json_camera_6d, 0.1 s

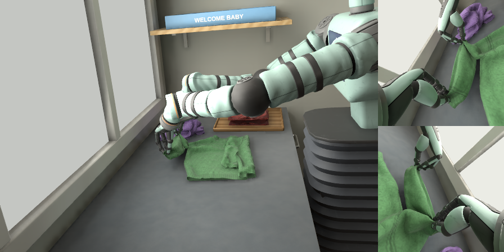R -50 28 1292, 8 94 33, -91 20 -35, 0, tips 13 28 104, 18 38 104, 3 36 105. L -78 81 1141, 8 94 33, 69 18 -70, 0, tips 12 -29 105, 19 -39 105, 4 -41 105. Base. Camera 1290, -9 -94 -32
{"right": {"position": [-0.050, 0.028, 1.292], "rotation": [0.396, 0.268, -0.879, -0.915, 0.203, -0.350], "gripper": 0.000, "thumb": [0.013, 0.028, 0.104], "index": [0.018, 0.038, 0.104], "middle": [0.003, 0.036, 0.105]}, "left": {"position": [-0.078, 0.081, 1.141], "rotation": [0.720, -0.281, 0.635, 0.690, 0.184, -0.700], "gripper": 0.000, "thumb": [0.012, -0.029, 0.105], "index": [0.019, -0.039, 0.105], "middle": [0.004, -0.041, 0.105]}, "base": [0.000, 0.000, 0.000]}

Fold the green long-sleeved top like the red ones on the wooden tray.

{"right": {"position": [-0.049, 0.027, 1.291], "rotation": [0.395, 0.268, -0.879, -0.915, 0.203, -0.350], "gripper": 0.000, "thumb": [0.015, 0.047, 0.097], "index": [0.015, 0.026, 0.098], "middle": [0.005, 0.031, 0.102]}, "left": {"position": [-0.076, 0.081, 1.141], "rotation": [0.726, -0.280, 0.629, 0.683, 0.185, -0.706], "gripper": 0.000, "thumb": [0.015, -0.054, 0.095], "index": [0.016, -0.027, 0.099], "middle": [0.004, -0.034, 0.102]}, "base": [0.000, 0.000, 0.000]}
